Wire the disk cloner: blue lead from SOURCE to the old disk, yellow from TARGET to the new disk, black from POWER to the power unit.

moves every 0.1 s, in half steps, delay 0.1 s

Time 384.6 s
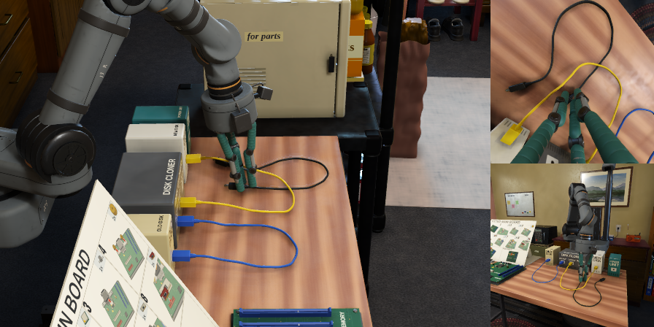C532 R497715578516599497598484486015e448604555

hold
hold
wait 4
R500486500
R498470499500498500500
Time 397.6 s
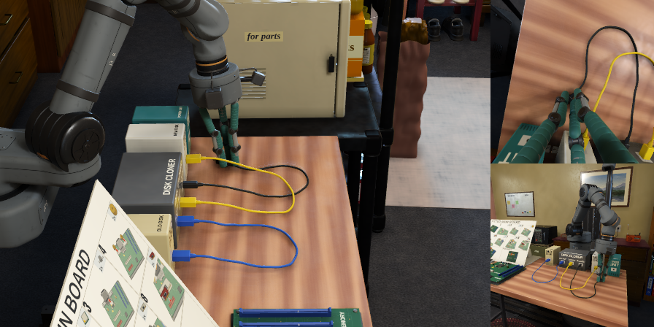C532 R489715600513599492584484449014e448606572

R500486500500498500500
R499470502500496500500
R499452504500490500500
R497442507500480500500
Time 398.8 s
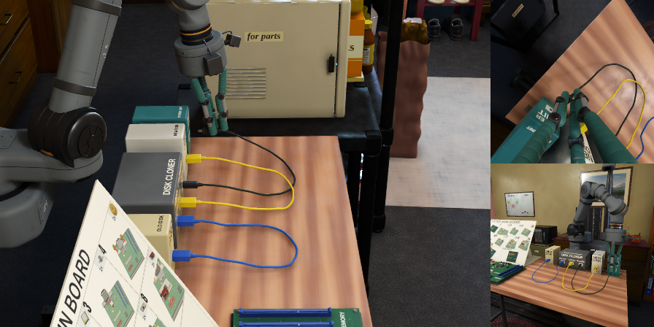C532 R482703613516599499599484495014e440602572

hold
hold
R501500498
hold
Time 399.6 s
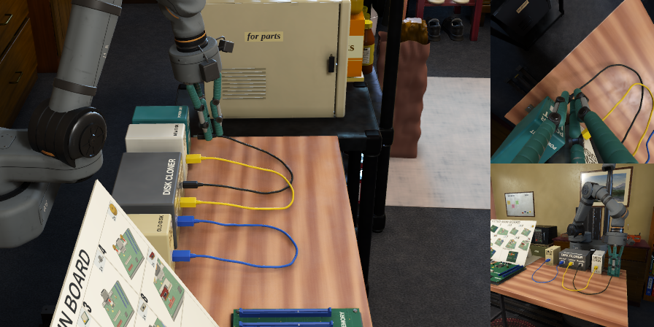C532 R479706615516599500599484499014e440602573

R485500501
R483500500501500503500
R478500500500502504500
R473502498499502508500
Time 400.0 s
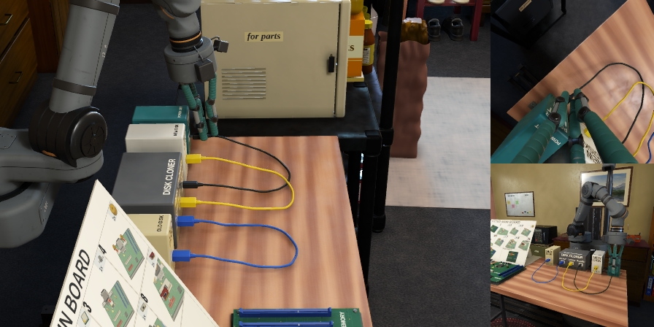C532 R477706615516599501599484500014e439602572

R467504498497502507500
R460504498498502510500
R454504498498502512500
R460504498
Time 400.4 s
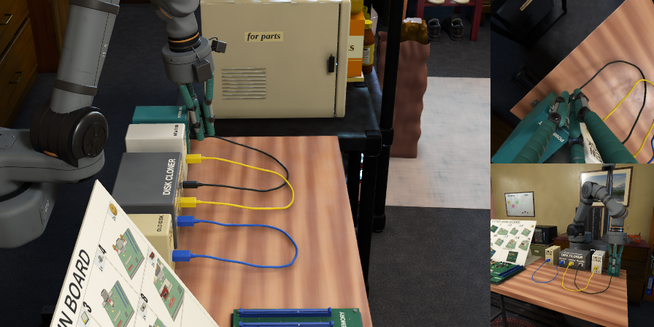C532 R475706615514599501599486499014e438601572

hold
hold
R479502499498500506500
R496502500499500502510
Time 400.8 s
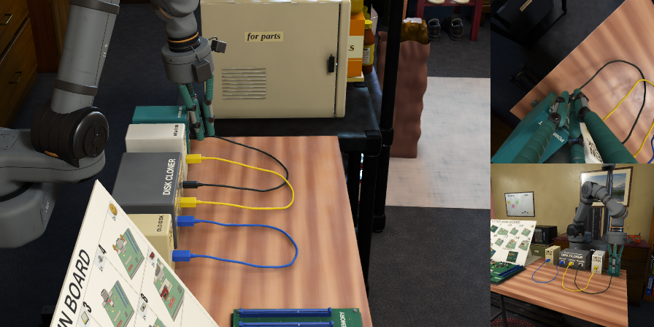C532 R475706615515599500599485499014e438601572

R500500500500500500508
hold
hold
hold
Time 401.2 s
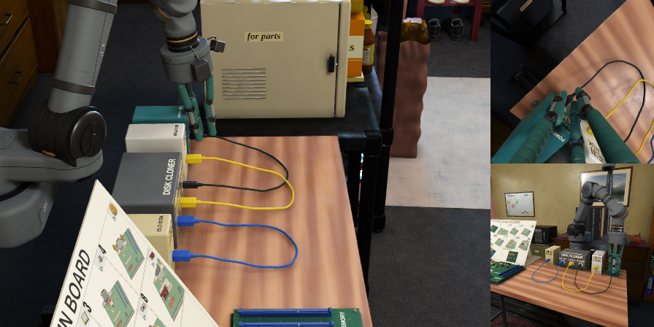C532 R475706615515599500599485499022e438601572

R500490500
R503476499
R507458498
R508442495500500500540
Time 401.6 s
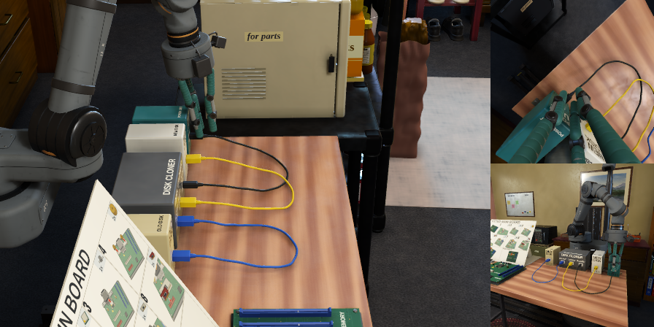C532 R476703615515599500599485499022e438601571

R516438485500500500540
R525442473500500500540
R534446461499500502540
R538448455500500500539
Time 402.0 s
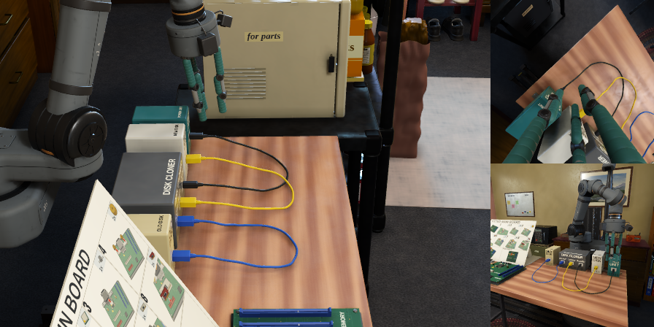C532 R480689610514599501599486499043e436598566

R534456460
R526464465
R519476477
R511486487
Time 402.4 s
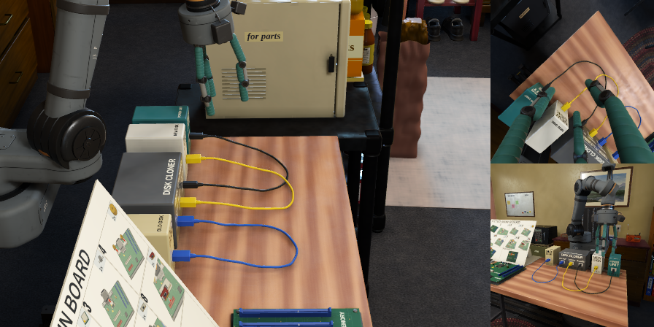C532 R487680602515599501599485499078e436597559

R505494493
R503498499
hold
hold
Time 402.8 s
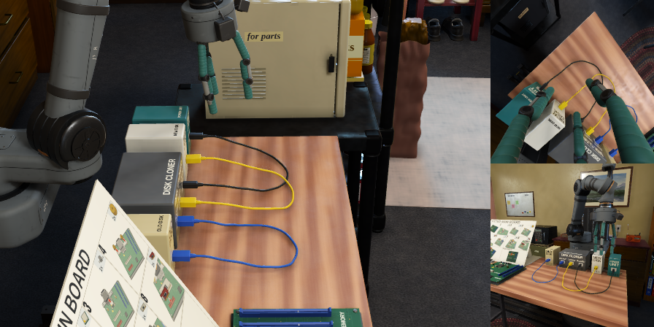C532 R488679601515599501599485499078e436597558

hold
hold
hold
hold
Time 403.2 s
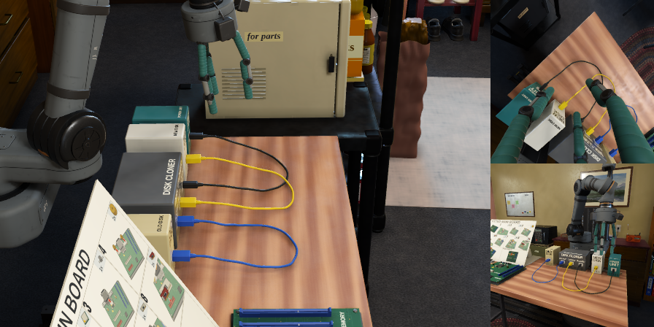C532 R488679601515599501599485499078e436597559

hold
hold
hold
hold
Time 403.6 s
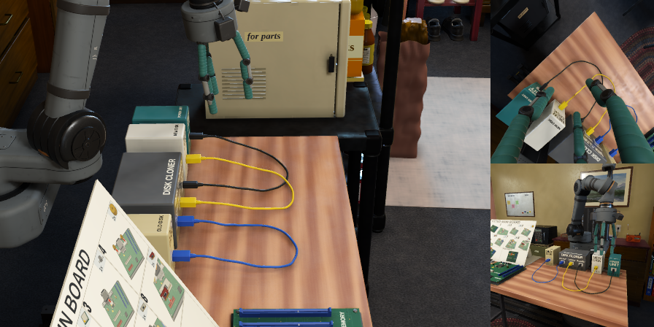C532 R488679601515599501599485499078e436597559

done
